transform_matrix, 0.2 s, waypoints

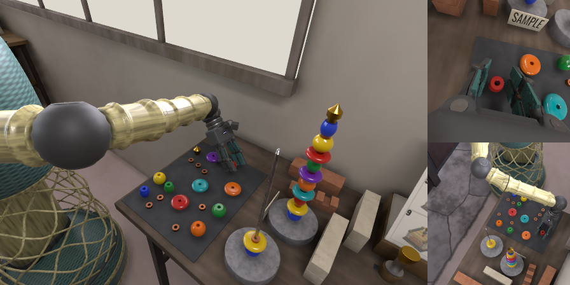R 778 279 33, 59 -29 -75, -44 -90 0, 42. Camera 895 -329 605, -24 75 -61, 94 33 3
matrix: 0.675 -0.445 0.589 0.778 -0.334 -0.896 -0.294 0.279 0.658 0.002 -0.753 0.033; gripper: 0.042

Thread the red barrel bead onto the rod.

matrix: 0.675 -0.445 0.589 0.779 -0.334 -0.896 -0.293 0.279 0.658 0.001 -0.753 0.032; gripper: 0.026
